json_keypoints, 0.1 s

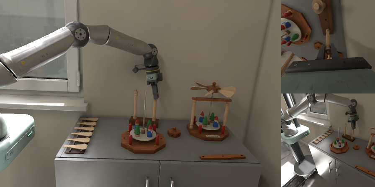R 659 377 162, 20 -6 -98, 26 97 0, 17. Camera 522 -693 492, 5 96 -29, 100 -4 5
{"arm": {"points": [634.9, 383.5, 278.9, 654.3, 359.0, 161.6, 663.8, 394.6, 161.5]}}

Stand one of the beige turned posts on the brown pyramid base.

{"arm": {"points": [634.9, 383.5, 281.9, 656.4, 367.1, 164.6, 661.6, 386.5, 164.5]}}
